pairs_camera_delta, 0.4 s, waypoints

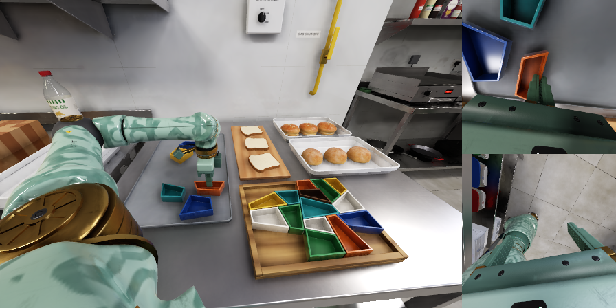R 398 283 -33, 0 83 56, 63 43 -64, 110. L -75 99 574, 0 83 56, 1 -56 83, 3. Base. Head 50 34. Camera 1304, 0 -83 -56

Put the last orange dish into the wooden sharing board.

R: position x=+0 y=+0 z=+0 | L: position x=+0 y=-8 z=-5 rotation rx=+0.0 ry=+0.1 rz=+0.0 grip=-3 | base forward=+0 left=+0 turn_left=+0.0
